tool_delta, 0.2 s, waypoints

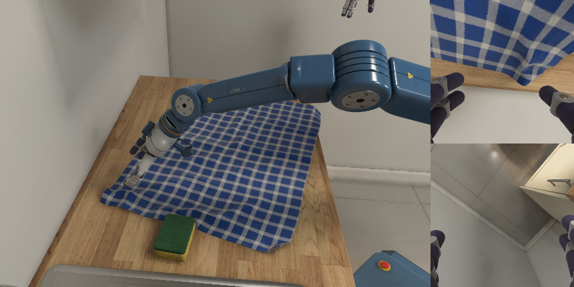R 533 419 1384, -4 100 -6, -79 -7 -61, 126, tips 0 -75 146, 12 74 147, -12 74 147. L -179 579 681, -61 79 5, -4 4 -100, 84, tips 0 51 145, 12 -50 147, -12 -51 147. Camera 646, 1 60 80, 100 -2 0

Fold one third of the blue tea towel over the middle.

R499500500t500500500i500500500m500500500 L529520477499518506487t500498500i500512500m500511500
